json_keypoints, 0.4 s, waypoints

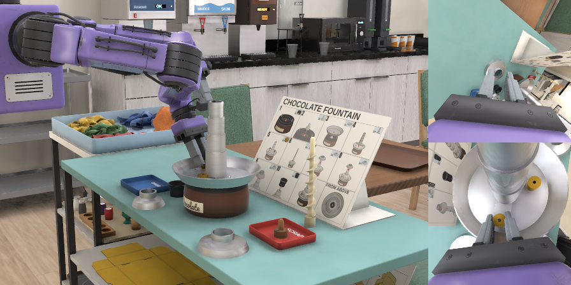R 495 -193 118, 16 -47 -87, -94 -34 1, 25. L 684 111 229, 9 -53 -84, 15 -83 54, 26. Base. Camera -311 -1543 537, 51 83 -23, 85 -53 0
{"right": {"points": [476.1, -136.1, 222.4, 516.8, -185.0, 118.1, 474.2, -200.2, 118.5]}, "left": {"points": [673.2, 175.0, 329.9, 687.7, 92.3, 241.1, 680.7, 130.2, 216.4]}, "base": [0.0, 0.0, 0.000]}

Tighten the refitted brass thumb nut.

{"right": {"points": [532.9, -143.2, 221.9, 514.2, -203.3, 118.1, 483.6, -182.4, 118.1]}, "left": {"points": [673.3, 174.7, 330.0, 687.7, 92.1, 241.2, 680.8, 130.0, 216.6]}, "base": [-0.1, 0.0, -0.001]}
